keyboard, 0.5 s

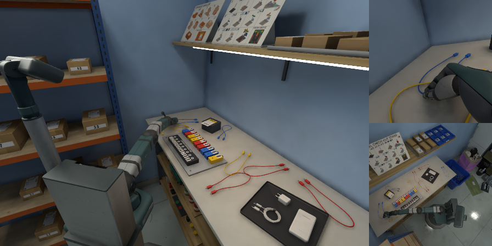R -145 729 1478, -43 59 68, 86 4 51, 0, tips 15 41 126, 17 51 126, 6 44 74. Base. Camera 742, -1 45 89, 100 3 0

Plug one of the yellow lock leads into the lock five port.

> a2 r6 s1 thumb 0 0 1 middle 0 0 -4
